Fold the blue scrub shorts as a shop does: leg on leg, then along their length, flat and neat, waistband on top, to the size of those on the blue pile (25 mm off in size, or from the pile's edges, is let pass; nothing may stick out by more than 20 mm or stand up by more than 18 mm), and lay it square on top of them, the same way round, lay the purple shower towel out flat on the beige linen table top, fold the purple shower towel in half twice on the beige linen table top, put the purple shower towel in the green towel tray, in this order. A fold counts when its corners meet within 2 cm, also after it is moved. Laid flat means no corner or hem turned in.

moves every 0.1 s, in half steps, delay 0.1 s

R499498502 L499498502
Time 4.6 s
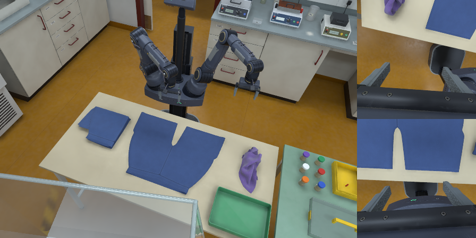C550 R498789528500600500402500522110e450715588 L612768519500600500402500522110e586713593

B501504501
B505513505
B510526510
B514538515
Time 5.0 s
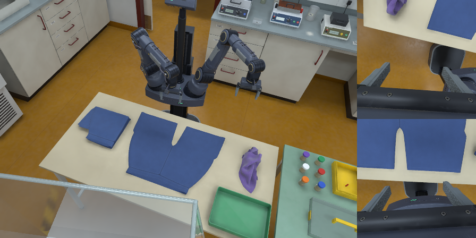C550 R502789526500600500402500521110e452715586 L616767518500600500402500521110e588713591

B516548518
B518554520
B520556521
B519555521
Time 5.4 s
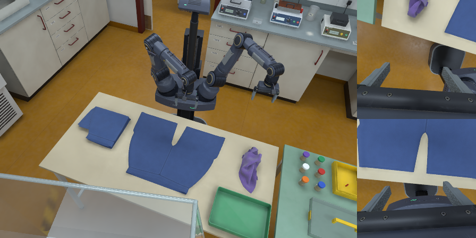C550 R528789514500600500401500515110e473715572 L642768512500600500401500515110e608713585

B518553520
B516545517
B513535514
B508523509
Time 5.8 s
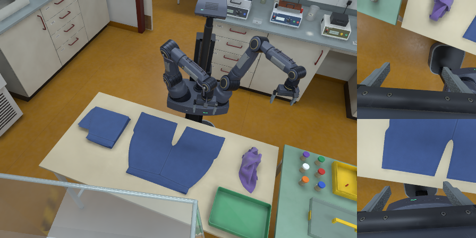C550 R554789503500600500400500509110e496715558 L668768508500600500400500509110e630713578

B503510504
hold
hold
hold
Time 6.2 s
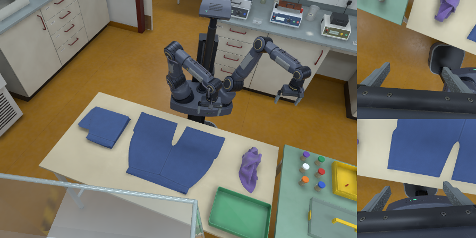C550 R558789502500600500400500508110e502715554 L672767508500600500400500508110e636713577

hold
hold
hold
hold
R495500497500500500460 L494502501500500500460
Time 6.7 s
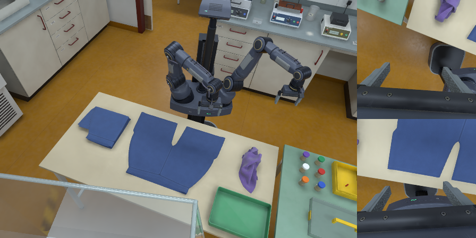C550 R559789501500600500400500508110e503715554 L673768507500600500400500508110e636713577

R494502489498502500460 L488508500500500500460
R491506479498504500460 L480514499500502500460
R487508470496504501460 L471520498500504500500
R481512456494506501460 L459532496500504500460
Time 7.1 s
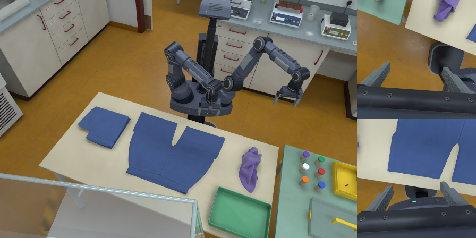C550 R558790498500600500400500510092e503715553 L670770507500600500400500509105e636713577

R477516445494508501473 L451540495500504500460
R474522435492510501500 L440548493498506500500
R472526425490510502500 L432556492498506500500
R470530422490512502500 L430558493500506500500
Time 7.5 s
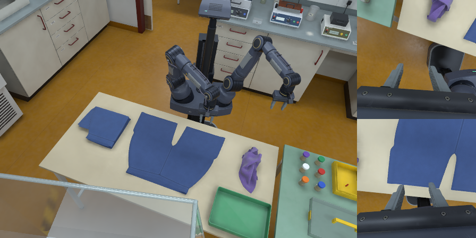C550 R553794486498600495401499516050e505717547 L660779505500600500401500513050e636713579

R469532420490512502500 L430558491500506500500
R470534422490512502500 L430558491500508500500
R472534423490512502500 L430558493500508500500
R470536424490510502500 L428558491498506500500
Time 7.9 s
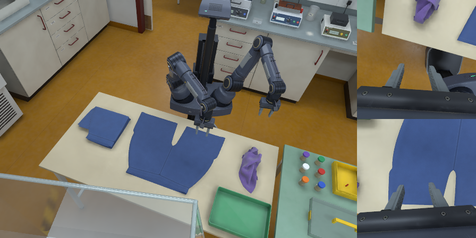C550 R547801468496599489403499524050e507722538 L645792503500600501402500518051e636713578

R470538424490510502500 L430560491498506500500
R472538423490510502500 L430560491500508500500
R472540421490510502500 L428560491500508502500
R472540425488506502500 L430558491500506502500
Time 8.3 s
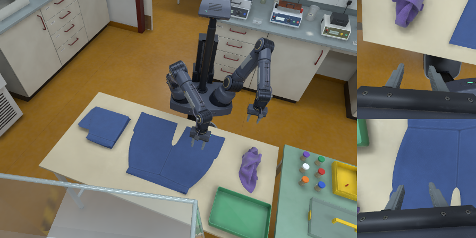C550 R540810451494598483405499532050e510730528 L629806501501600500403501523051e638714571

R470542426488502504500 L430558493500506500500
R471546428488500504500 L430558493498506500500
R473550427488500504500 L430558491498506500500
R473552427490500503500 L430560491500508500500
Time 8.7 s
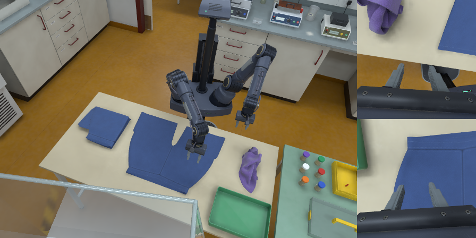C550 R534820434491597476406500535050e512741519 L614819498500600500404500527051e638716558

R473554429490500503500 L432558490500508500500
R474548439490500502500 L440550493498506500500
R480540448490500502500 L447544496498504500500
R483532458492500503500 L457534496500504502500
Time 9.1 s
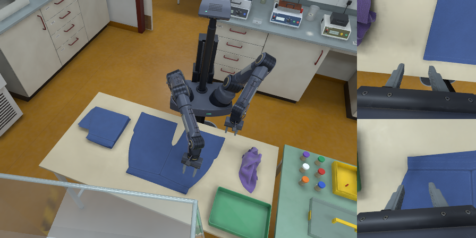C550 R528831419488594469406500535050e514755510 L599832496501600500405501533051e634720542

R489526469494500503500 L469526495
R491518481496500501500 L479518497500502500500
R495508491 L486508500
hold
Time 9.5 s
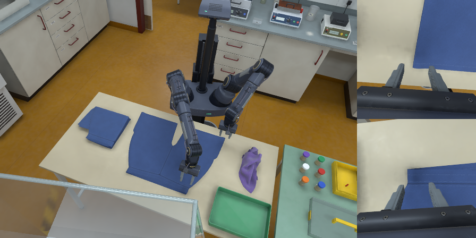C550 R525838411487593466406500535050e515764506 L592839495500600501406500535051e630724534

R500500500
L500500502
hold
hold
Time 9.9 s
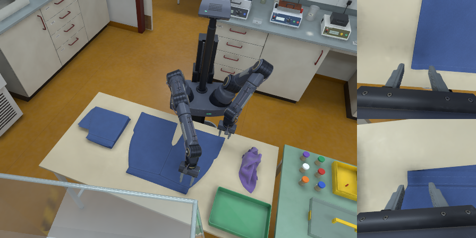C550 R525838410487593465406500535050e515766505 L591839495500600500406500535051e630724533

hold
R499496504
R499496506 L501496504
hold
L498498502
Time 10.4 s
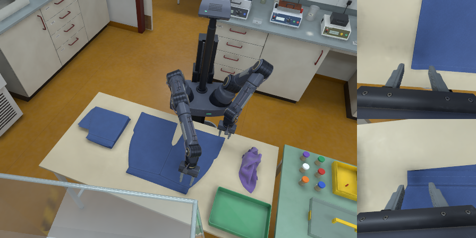C550 R525838410487593465406500535050e515765505 L591839495500600500406500535051e630724533

hold
hold
L500500502
R498502502 L500502502
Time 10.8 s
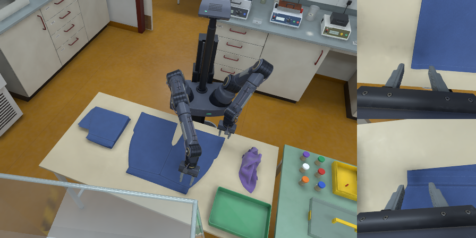C550 R525838410487593465406500535050e515765505 L591839495500600500406500535051e630724533

R498504500 L500504502
R498504498 L498504502
R498504500 L498504502
R498504500 L500504502
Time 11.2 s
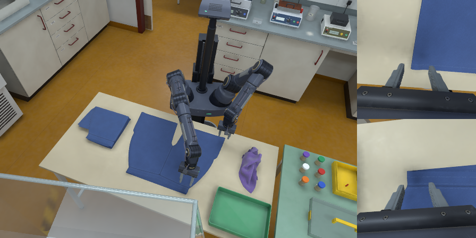C550 R525839410487593465406500535050e515766505 L591840495500600500406500535051e630724533

R498506500 L500504502
R500506500
R500504500 L498502502
R498504500 L498504502
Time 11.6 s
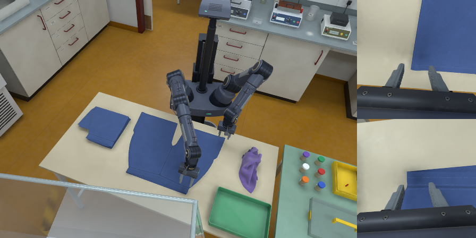C550 R525841409487593465406500535050e515768504 L591841495500600500406500535051e629724532

R498504500 L500504502
R498504500 L500504500
R498502500
L498500502
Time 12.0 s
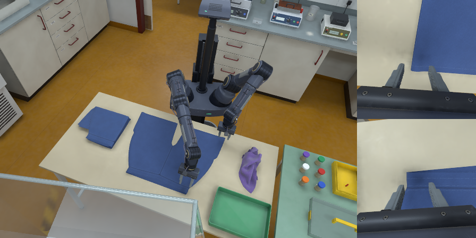C550 R524842409487593465406500535050e515769504 L591842495500600500406500535051e629725531

hold
hold
hold
R500502500496500503495 L500504502500500500492
R499506496494500503500 L498508502500500502500
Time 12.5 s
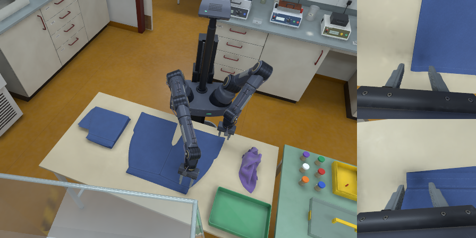C550 R524842409487593465406500535050e515769504 L591843495500600500406500535051e629725531

R498512490492500503500 L499514504501500504500
R496516486491500505500 L499518506501500504500
R498516486491498507500 L499518506501500504500
R500514486491500507500 L499518504501500504500
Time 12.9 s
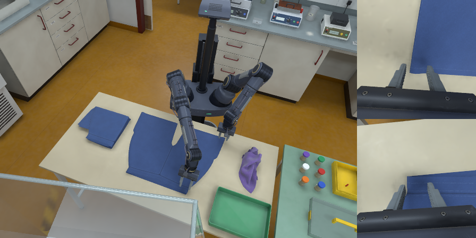C550 R524845406483590460406498535045e517771504 L591846496498600501406497535043e629726529

R498512488493500505500 L499514504501500504500
R499508492494500503500 L499510504
L498504502
R500500502498500500500
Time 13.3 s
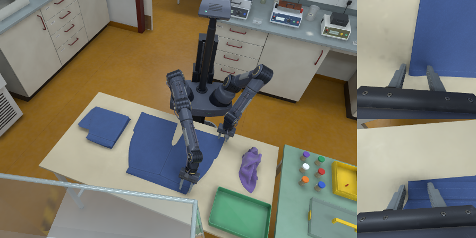C550 R524848403480587456406497535045e519774503 L591849496495600502406495535043e629728527

hold
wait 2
R498500502 L500500502
R498504500 L498504502
R498506498 L498504502
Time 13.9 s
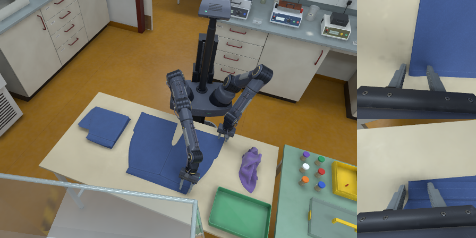C550 R524848403480587455406497535045e519774503 L591849496495600501406495535043e629728527

R498504498 L498504502
R498502500 L498504502
R498504500 L498504502
R496504501 L500504502
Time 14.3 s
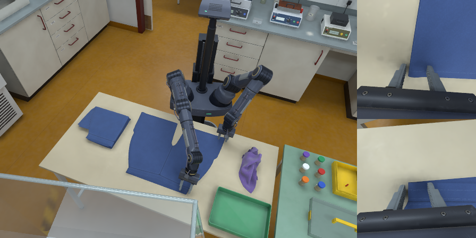C550 R524849402480587455406497535045e519776503 L591851496495600502406495535043e629729526

R496504501 L500504502
R498504500 L498504502
R498506500
R498506498 L498504502
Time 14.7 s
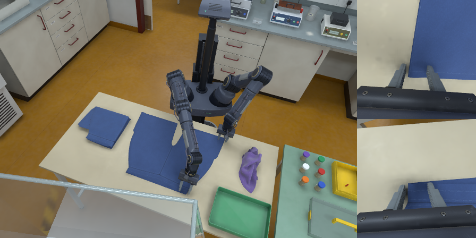C550 R524850402480587455406497535045e519778502 L591852496495600501406495535043e629729525

R498506500
hold
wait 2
L498502502
hold
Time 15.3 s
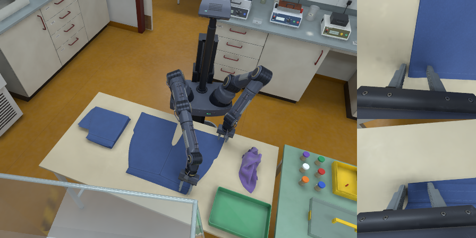C550 R523850402480587455406496535045e519779502 L591852496496600501406495535043e628729525

hold
R498506502500500500495 L498502502500502502495
hold
L500504500500500500500
hold
L500502502
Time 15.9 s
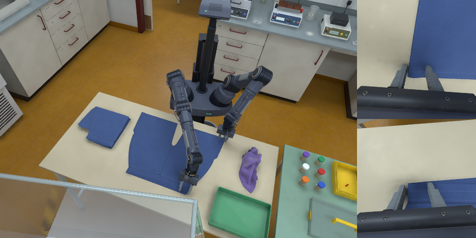C550 R523850402479587455407496535045e519779502 L591852496495600502406495535038e629729525

hold
hold
L500504502
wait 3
R500506500 L500502502
hold
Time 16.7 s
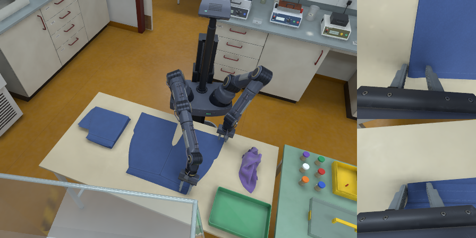C550 R523850402479587455407496535041e519779502 L591852496495600502406495535038e629729525

L500504502
hold
hold
hold
L500502502
hold
L500504502
hold
hold
hold
R498508502
hold
R498506502 L500502502
hold
L500504502
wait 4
L500502502
hold
R498508502 L500504502
hold
hold
R500506502
hold
R498508502
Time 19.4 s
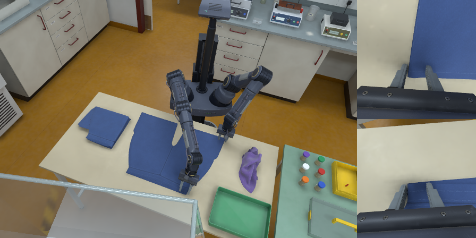C550 R523850401479587455407496535041e519780502 L591852496495600502406495535038e629729525

L500502502
hold
L500504502
R498506502
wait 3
L500502502
R498508502
L500504502
R498506502500498498494 L498504502500500500495
hold
R496508503500500500490 L496504503500500500490
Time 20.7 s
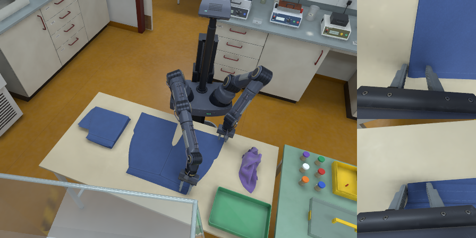C550 R523850402480587455406496535040e519779502 L591852496495600502406495535038e629729525

R494508503
R497506505502500498493 L494502503500500500490
R495506505 L499504504500500500494
R496508503500500498495 L497504505500500500490
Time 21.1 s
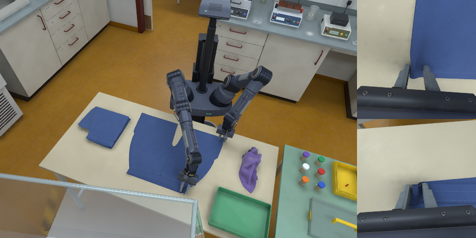C550 R522850402480587455406496535024e519779502 L590851496495600502406495535024e628729525

R497508505500500500500
R497508505500500500494 L498504502500500500495
R497506505 L497504505
R497508505502500500493 L497504505500500498493
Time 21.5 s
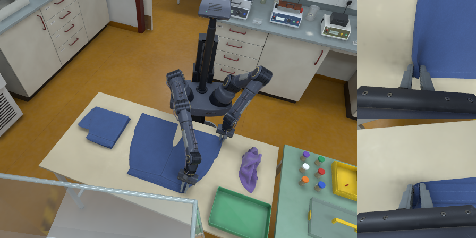C550 R522850402480587455406497535014e518778502 L590851497494600502406494535014e628729525

R495508505502500500493 L497502505500500498493
R495508505 L497504505
R493508505 L495504505
R491508505 L495504505
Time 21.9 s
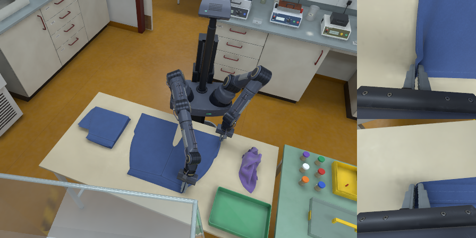C550 R521850402480587455406497535006e518777502 L589851497495600501406495535006e627729525

L497504505
hold
R497506505
hold
R497508505 L499502504
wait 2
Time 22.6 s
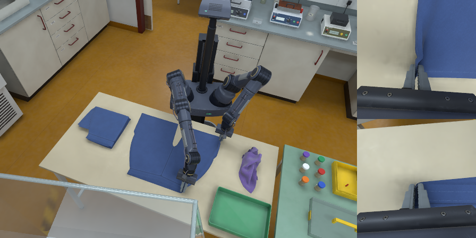C550 R521850402480587455406497535006e517776502 L588851497495600501406495535005e627729525

hold
R497506505 L498500502
R497504505 L498496502
R495498505 L498488502
R495494505 L498480502
R497486505500498498500 L497470505500500500495
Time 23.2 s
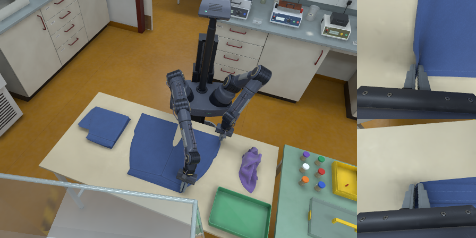C550 R520850403480587456406496535006e517776503 L588850497495600501406495535004e627728526

R497478505 L495464505
R495474507500500498500 L493458505
R495474507 L488454504
R495474505500500498500 L486450504
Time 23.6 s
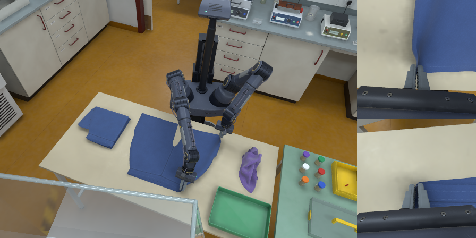C550 R520846403481588455406498535006e516772503 L587842498495600501406495535003e629725531

R493474505 L485448506500500498500
R491474507497500496500 L483448509499500496500
R491474505497500494500 L479448509499500496500
R489474506 L475446510499500496500
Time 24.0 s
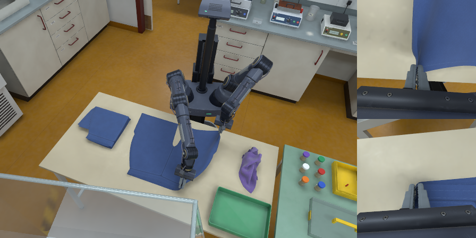C550 R518840404484588454406500534006e514767505 L583830499497600501406497535003e629721538

R489476506499500496500 L473450510499500496500
R489476508497500496500 L471452510499500496500
R487478508497500496500 L470454513499500496500
R487478506499500496500 L470456513499502496500
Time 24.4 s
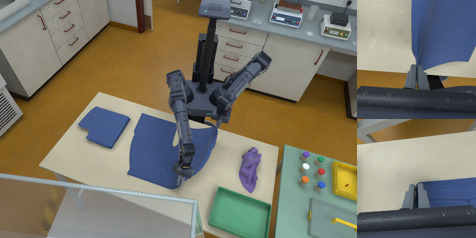C550 R516835405486587453406503534006e511762506 L577819501500600500406500535003e628718543

R487480506499500496500 L468458513499500496500
R487482506497500496500 L466462513499500496500
R485482508497500494500 L464464514497500496500
R487482506 L466468513
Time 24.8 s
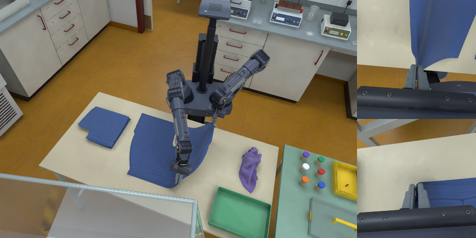C550 R513831406489587453406507534006e507757508 L570810504503600499406503535003e625716545

R489486508499500496500 L468472513500500498500
R491488505 L474478512
R493492505500500498500 L479484509500500498500
R497494505498500498500 L487490508
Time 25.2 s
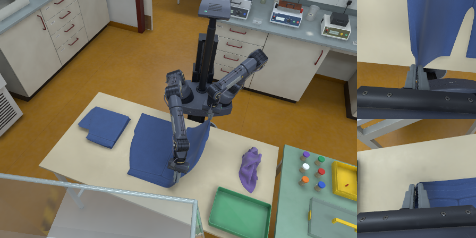C550 R511829407491587452407509534006e504754510 L563805506504600499406504535003e623716545

R496496503 L491494505
hold
hold
R500498502
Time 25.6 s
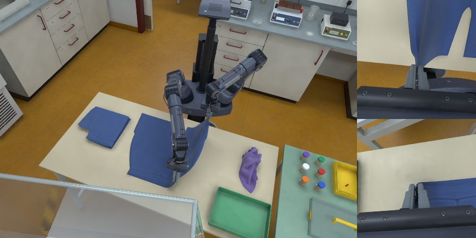C550 R510828407492587451407510534006e503753510 L562804506504600498406505535003e621716545

hold
L500498502
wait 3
B499496500
B496485500
L499498504500500498500 B491472500
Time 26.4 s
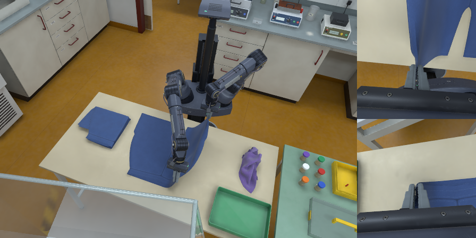C550 R510828408492587451407510534006e503754511 L562804506504600499406504535003e621716545

B488460500
L493498505 B486452500
B484445500
B482442500
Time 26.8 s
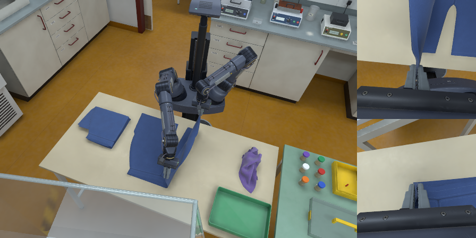C550 R494828414492587451407510534006e487753517 L546804513505600498406505535003e605716551

B483444500
B484447500
B487456500
B489463500
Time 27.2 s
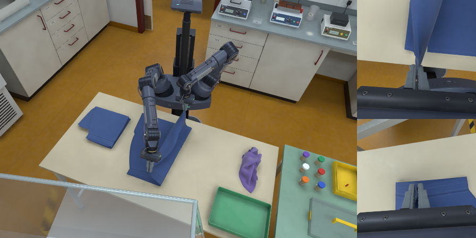C550 R469828423492587451407510534006e463753526 L521804523505600498406506535003e581716561

B493476500
B496488500
hold
hold
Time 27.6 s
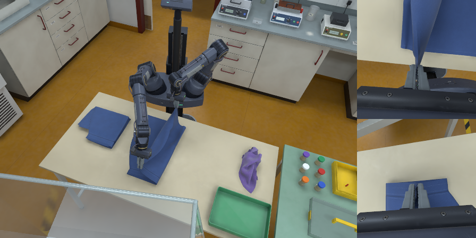C550 R458828428492587451407511534006e452754530 L510804527505600498406506535003e570716565

hold
hold
hold
hold
